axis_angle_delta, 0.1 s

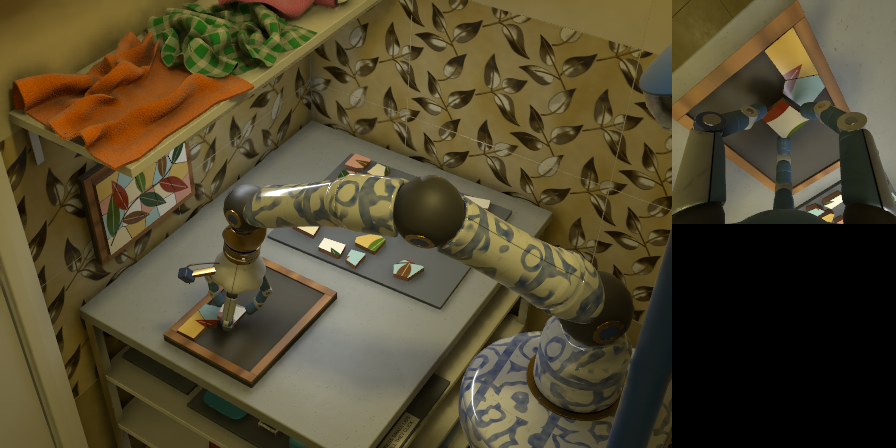R 615 182 47, 19 3 -98, 41 -91 6, 44, tips 0 -31 146, 26 14 146, -26 14 147. Base. Camera -162 1028 1206, 42 -63 -65, -84 -55 -1

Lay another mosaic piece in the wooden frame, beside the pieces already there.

position: 0.0 0.0 -1.0; rotation: 0.96 -0.22 0.19 0.2; gripper: 2.9; thumb: 0.0 0.5 -0.1; index: -0.7 -0.3 -0.2; middle: 0.7 -0.4 -0.2
base: 0.0 0.0 0.0
